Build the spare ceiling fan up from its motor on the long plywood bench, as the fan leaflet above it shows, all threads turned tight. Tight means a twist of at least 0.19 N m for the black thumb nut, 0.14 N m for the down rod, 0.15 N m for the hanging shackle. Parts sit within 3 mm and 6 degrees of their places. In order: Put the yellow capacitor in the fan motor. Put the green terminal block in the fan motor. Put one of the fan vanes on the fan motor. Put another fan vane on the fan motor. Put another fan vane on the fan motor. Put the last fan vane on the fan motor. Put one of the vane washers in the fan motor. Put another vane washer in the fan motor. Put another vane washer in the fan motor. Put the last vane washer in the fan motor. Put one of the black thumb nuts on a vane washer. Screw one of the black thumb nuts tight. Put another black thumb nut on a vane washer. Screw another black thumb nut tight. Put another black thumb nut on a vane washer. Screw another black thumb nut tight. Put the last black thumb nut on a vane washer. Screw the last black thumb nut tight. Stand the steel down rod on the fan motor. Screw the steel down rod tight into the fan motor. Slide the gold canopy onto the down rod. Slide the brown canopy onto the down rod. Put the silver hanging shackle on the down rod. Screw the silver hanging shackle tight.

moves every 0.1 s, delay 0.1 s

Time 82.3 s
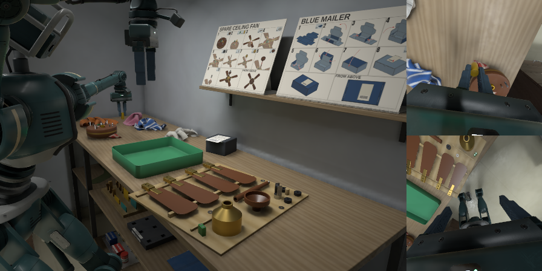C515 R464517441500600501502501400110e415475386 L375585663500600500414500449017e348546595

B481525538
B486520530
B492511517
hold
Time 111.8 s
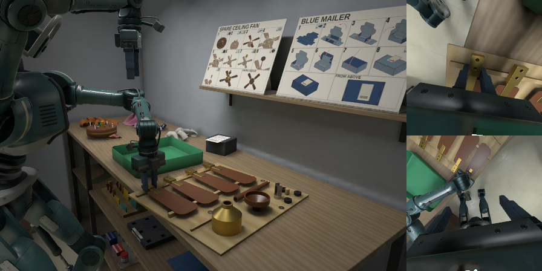C515 R448517473500600501511501401110e404475414 L453616487500600500572500570026e427546556

hold
hold
L500483500
L499465501
L497453506
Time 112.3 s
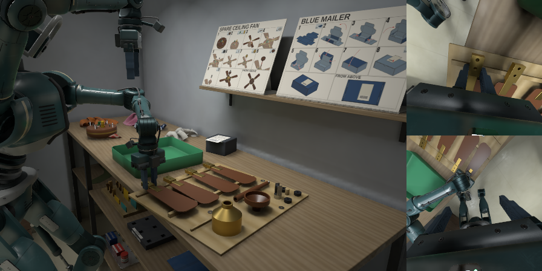C515 R448517473500600501511501401110e404475414 L453609488500600500572500570026e427543557

L494451514500499500500e497472518
L488458527500497500500e493474531
L482470540500496500500e488481542
L477485550500495500500
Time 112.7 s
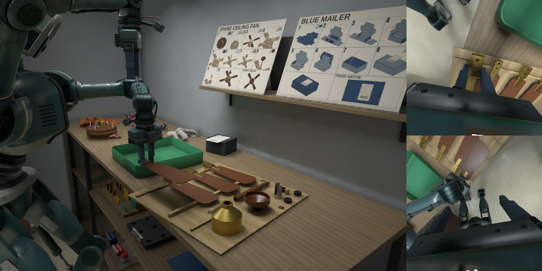C515 R448517473500600501511501401110e404475413 L448592498500600500569500572026e424533569

L474494556500494500500
L473499558500494500500
L473500559500494501500
L473500559501494501500e459498552
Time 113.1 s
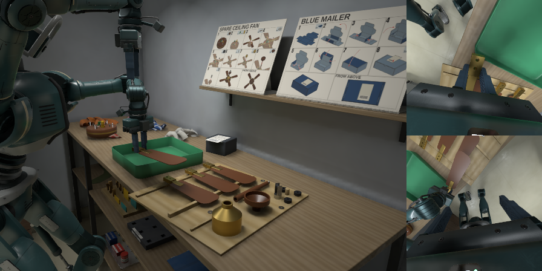C515 R448517473500600501511501401110e404475414 L437590522500600499563500578026e412533593

L473500559501494500500
L473500558501495500500
L473501559500495501500
L473500559500494501500
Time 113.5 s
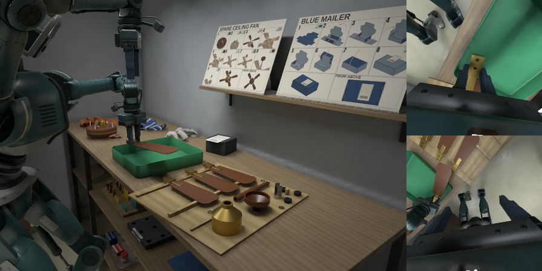C515 R448517473500600501511501401110e404475413 L427590543501600500557500582026e396533608

L473500559501494500500
L473500559501494500500
L473500559501494501500
L472500559501494501500
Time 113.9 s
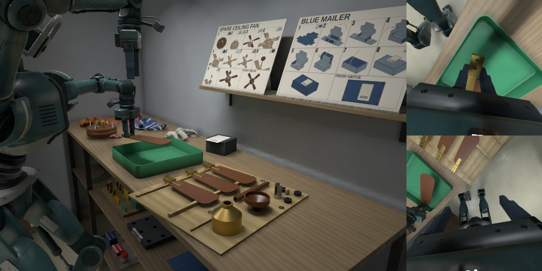C515 R448517473500600501511501401110e404475413 L414589571500600500549500587026e360537623

L472500559500494500500
L472500559500494500500
L472500558501494500500e442508489
L473500558501495501500e452511487
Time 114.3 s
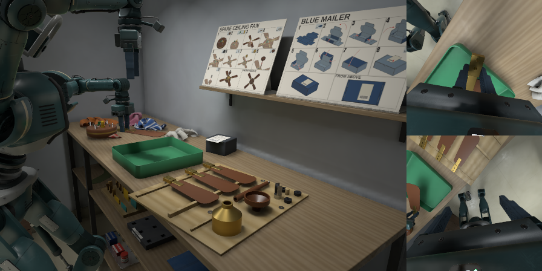C515 R448517473500600501511501401110e404475414 L402589595500600500541500591026e331539621

L473499558500495501500
L473499558500494500500
L472500558501494500500
L473499558501494500500
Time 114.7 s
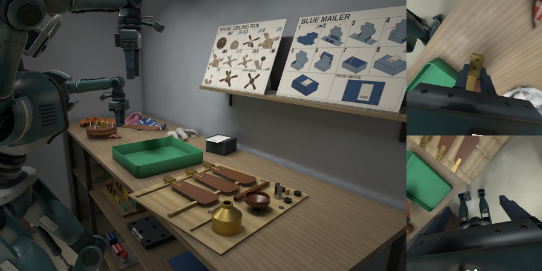C515 R448517473500600501511501401110e404475413 L390589620500600499534501594026e316542615

L473499559501494500500e485502492
L473499559501494500500e492505495
L473499558500494500500
L475500556500495500500
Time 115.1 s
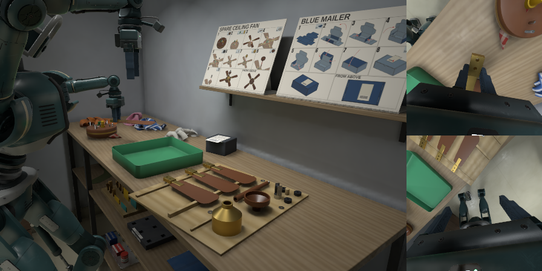C515 R448516473500600501511501401110e404475413 L379589644500600499526501597026e311543613

L476501554501495500500
L479501549501495500500
L481503543501496500500e511501506
L485507534501497500500
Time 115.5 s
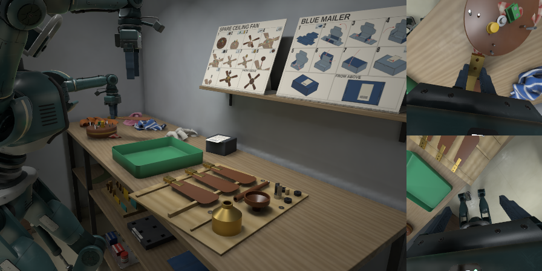C515 R448517473500600501511501401110e404475413 L369590665500600499519501598026e314542614

L490510525501497500500
L496510514
L499508505
L501505501
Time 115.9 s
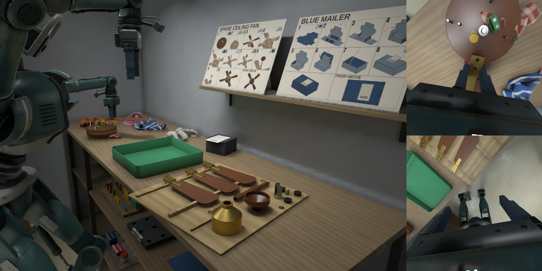C515 R448517473500600501511501401110e404475413 L366594672500600500516500599026e316542616

hold
hold
hold
L501504500
L501510500500501500500
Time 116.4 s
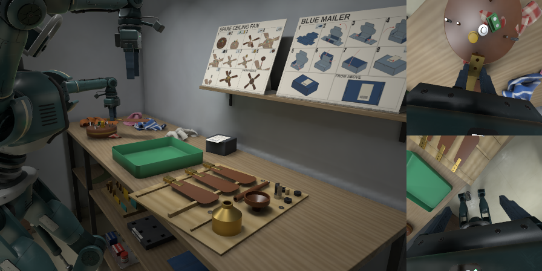C515 R448517473500600501511501401110e404475413 L366595672500600500516500599026e317542616

L501511500
L501508500
L501504500
L500501500
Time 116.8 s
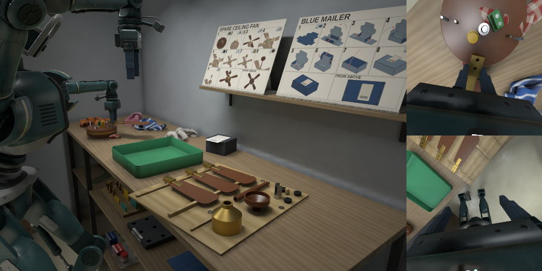C515 R448517473500600501511501401110e404475413 L366599672500600500517500599026e317542616

hold
hold
L500505500
L500511500
L500514500
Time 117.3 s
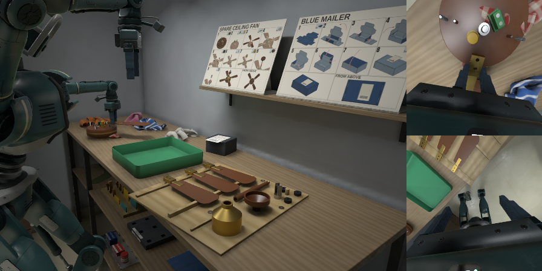C515 R448517473500600501511501401110e404475413 L366601672500600500517500599026e317542616

L501513500
L501508500
hold
hold
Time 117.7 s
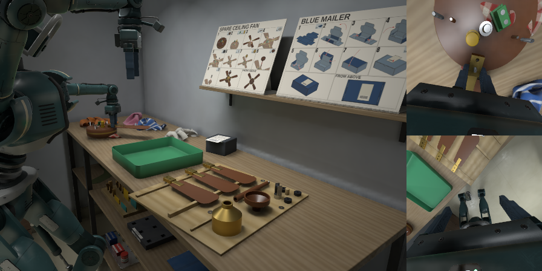C515 R448517473500600501511501401110e404475413 L366604672500600500517500599026e317542616

L500501500500500500510
L500500500500500500509
hold
L500500500
hold
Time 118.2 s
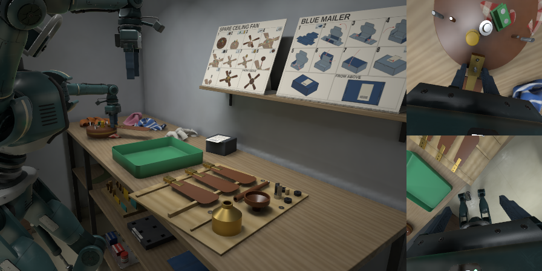C515 R448517473500600501511501401110e404475413 L366605672500600500517500598035e317542616

hold
L500483500
L500467499
L501466497
L504476493500501500500e498500499
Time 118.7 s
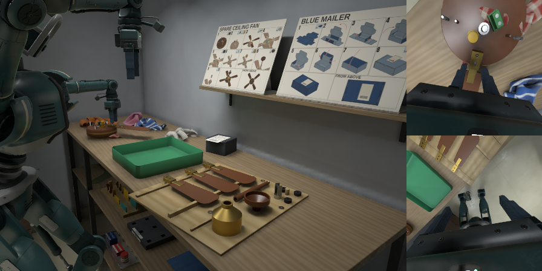C515 R448517473500600501511501401110e404475413 L366594671500600500517500599035e317541616

L513488479500502500500e496505498
L522496464500504500506e494504497
L529499453500505500500e494500497
L533500447500506500500e498500499
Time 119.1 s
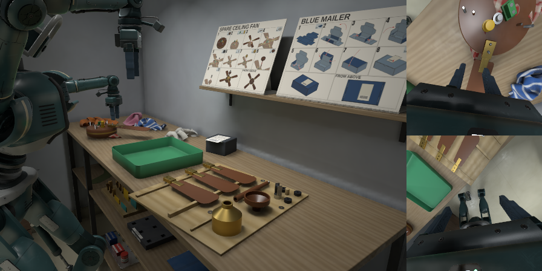C515 R448516473500600501511501401110e404475414 L373591661500600501521499598041e315542615

L535501444499506500500e504501502
L535501443499506500500e508500504
L535501443499506500500e514498507
L536500443499506500500e519498509
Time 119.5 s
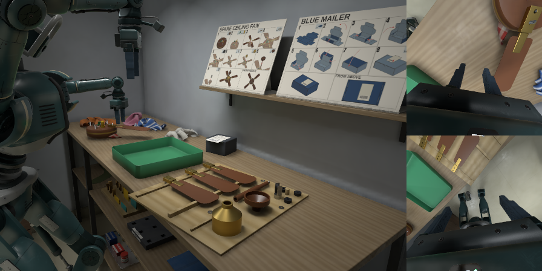C515 R448517473500600501511501401110e404475413 L389591634500600501531499595041e317542616

L536500443499506500500
L536500443499506499500
L535502443499506500500
L535501443499506500500
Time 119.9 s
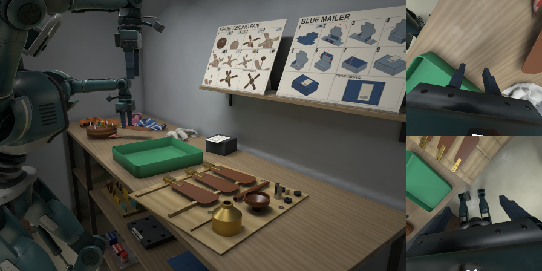C515 R448517473500600501511501401110e404475413 L404591610500600500539500592041e330540621

L536500443500506500500
L535500443500506500500
L535500443499507499500
L535500443499507499500
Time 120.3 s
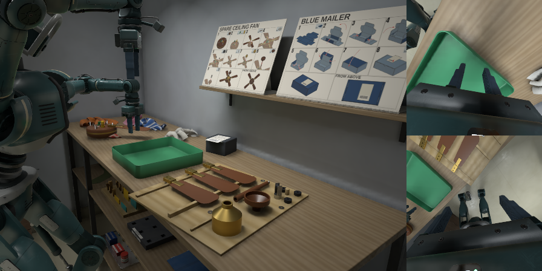C515 R448517473500600501511501401110e404475413 L419591587500600501547499588041e354537623

L535500443499506500500
L535500443499506500500e565491483
L535500444499506499500e563492477
L535499444500506499500e561494471
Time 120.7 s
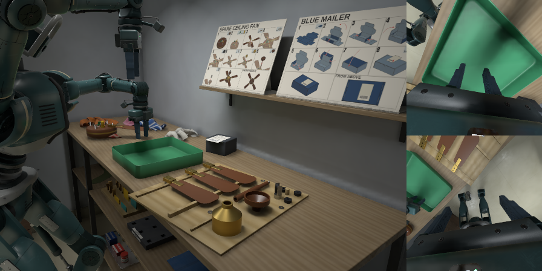C515 R448517473500600501511501401110e404475413 L434591563500600501555500584041e382534616

L534500443499506500500e559495464
L534501444499506500500
L535499444499506499500
L534499443500506499500
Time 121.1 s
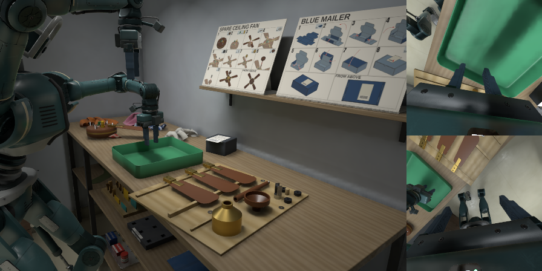C515 R448517473500600501511501401110e404476414 L449591539500600500562500578041e406532600

L534501444500506500500
L534504446499506500500
L530509452499505500500e527503451
L526514459500504499500
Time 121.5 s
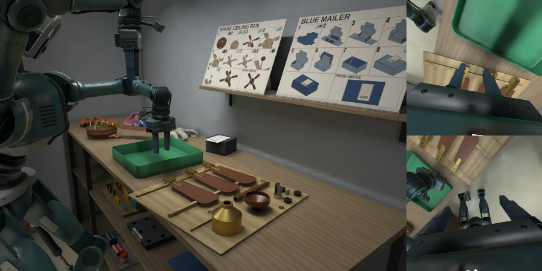C515 R448517473500600501511501401110e404475414 L462593516499600500568501573041e421534578

L521523467500504499500
L518531473
L512534484499502499500
L507532493
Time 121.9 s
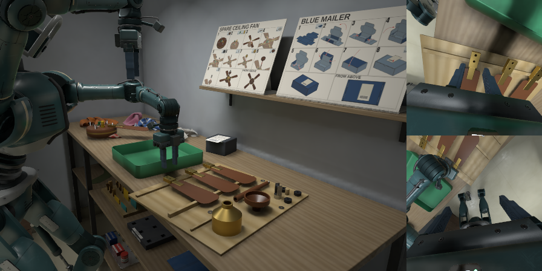C515 R448517473500600501511501401110e404475414 L470604504499600500571500570041e426540564

L503520499
L501507500
hold
hold
hold
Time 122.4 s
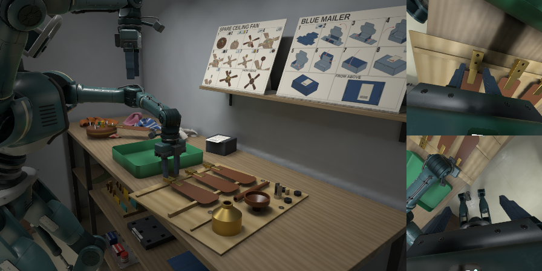C515 R448517473500600501511501401110e404475414 L470609504500600500572500570041e426543563

hold
L500509501
L500518502500501500500
L500518502
L501512501
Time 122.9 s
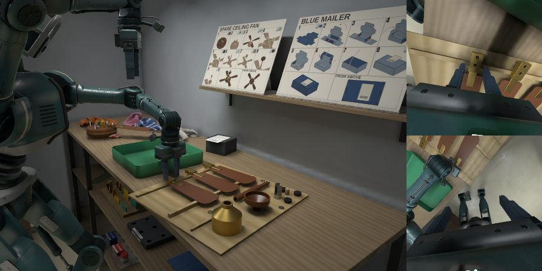C515 R448517473500600501511501401110e404475414 L470614504500600500572500569041e426546563

L500506500
hold
hold
L500500500500500500460
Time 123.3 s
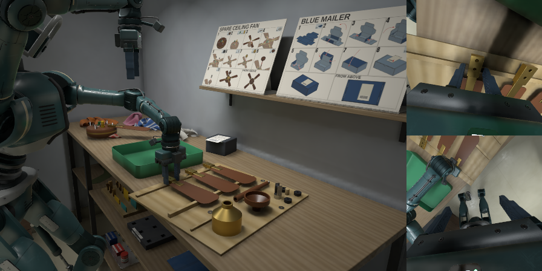C515 R448517473500600501511501401110e404475414 L470616504500600500572500569041e426547563

hold
hold
hold
hold
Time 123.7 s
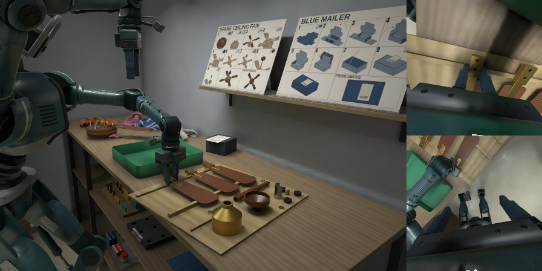C515 R448517473500600501511501401110e404475414 L470616504500600500572500569026e426547563

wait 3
L500482500e501488501
L500463501e501477504
L497450506500498500500
L491450514500495500500
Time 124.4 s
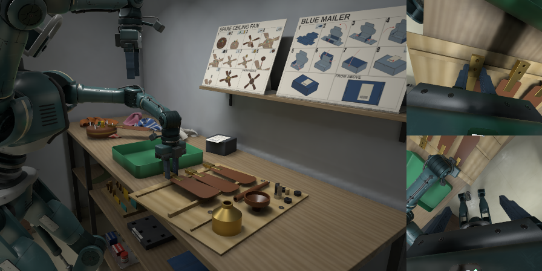C515 R448517473500600501511501401110e404475413 L470609504500600500572500569026e426542563

L483458528500491500500
L475472541500487500500
L469486550500484501500e476489551
L466495555500482501500e469493554
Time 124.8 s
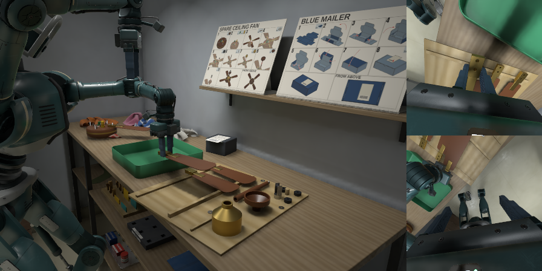C515 R448517473500600501511501401110e404475414 L462591518501600500561500579026e418532583

L465500556500481501500e463499554
L465501557500481500500e457501552
L465500557500481500500e453501547
L465500557500481501500e449501542
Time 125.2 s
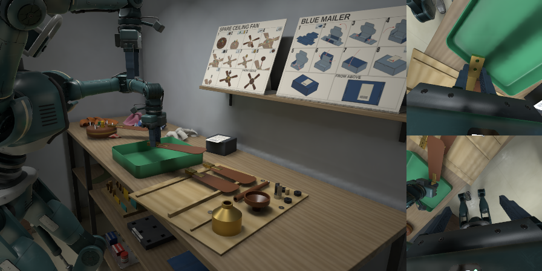C515 R448517473500600501511501401110e404475413 L449590538501600500540500592026e406532600

L465501557501482501500
L464501557501482501500
L464500557500481500500
L464500557500481500500
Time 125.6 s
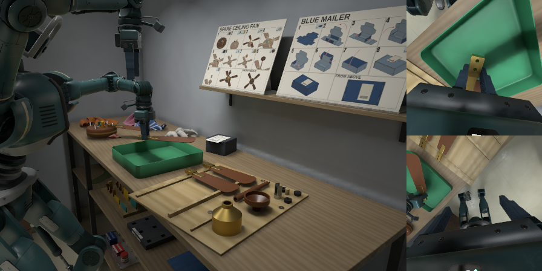C515 R448517473500600501511501401110e404476414 L434590562500600500515500599026e383533616

L465500558500481501500
L465500557501481501500
L464500557501481500500
L464500556501482500500
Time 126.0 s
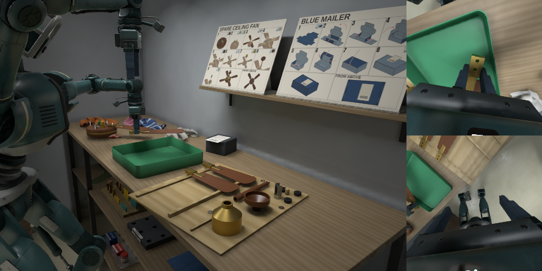C515 R448517473500600501511501401110e404476414 L417590588500600500483500599026e348538623

L464500557500482500500
L465500557500481500500
Re500499500 L465499556500481500500e457507488
L465499556501482501500e466507488
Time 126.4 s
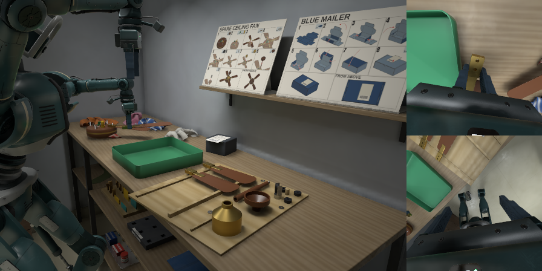C515 R448517473500600501511501401110e404476414 L402590612500600499457501590026e326541619

L465499556501482501500e470508488
L465500556501482500500
L464500555500481500500
L465499555500481500500
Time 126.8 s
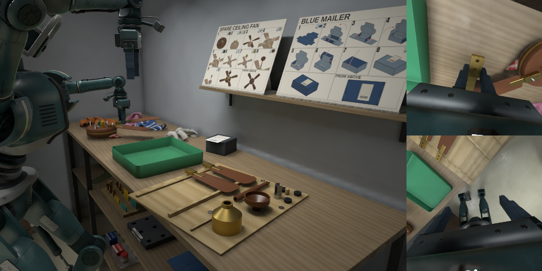C515 R448517473500600501511501401110e404475413 L389590633500600500437500578026e317543616

L466499556501482500500e493502496
L466499556501482500500
L466499556501481500500
L466499556501482500500
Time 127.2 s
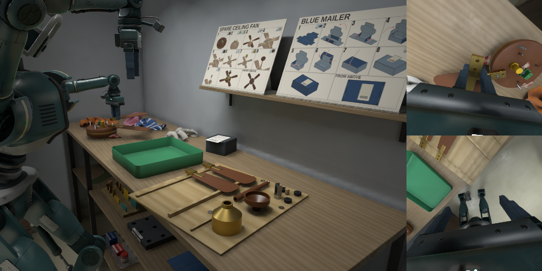C515 R448517473500600501511501401110e404475413 L372589659500600499417501555026e314543614

L467500554501482500500
L469501552501483500500
L473502547501485500500
L477503541501487500500
